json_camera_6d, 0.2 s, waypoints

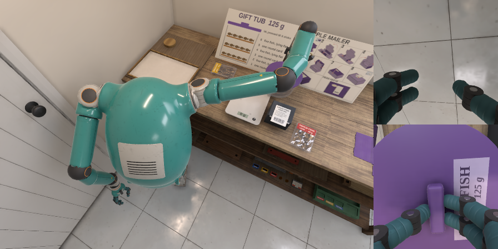R 527 -286 1019, 3 51 86, -48 76 -43, 12, tips 0 -14 145, 12 15 146, -12 15 146. L -418 494 1275, 13 74 66, 64 -57 52, 39, tips 0 29 146, 12 -28 146, -12 -28 146. Base. Camera 1678, -3 -51 -86
{"right": {"position": [0.527, -0.286, 1.019], "rotation": [0.876, 0.399, -0.272, -0.482, 0.761, -0.435], "gripper": 0.012, "thumb": [0.000, -0.014, 0.145], "index": [0.012, 0.015, 0.146], "middle": [-0.012, 0.015, 0.146]}, "left": {"position": [-0.418, 0.494, 1.275], "rotation": [-0.756, -0.356, 0.550, 0.642, -0.567, 0.516], "gripper": 0.039, "thumb": [0.000, 0.029, 0.146], "index": [0.012, -0.028, 0.146], "middle": [-0.012, -0.028, 0.146]}, "base": [0.000, 0.000, 0.000]}

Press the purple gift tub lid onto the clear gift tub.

{"right": {"position": [0.485, -0.296, 1.026], "rotation": [0.876, 0.402, -0.268, -0.482, 0.760, -0.436], "gripper": 0.000, "thumb": [0.000, 0.010, 0.133], "index": [0.012, -0.004, 0.138], "middle": [-0.012, -0.004, 0.138]}, "left": {"position": [-0.418, 0.494, 1.275], "rotation": [-0.756, -0.356, 0.550, 0.642, -0.567, 0.515], "gripper": 0.040, "thumb": [0.000, 0.028, 0.145], "index": [0.012, -0.028, 0.146], "middle": [-0.012, -0.028, 0.146]}, "base": [0.000, 0.000, 0.000]}
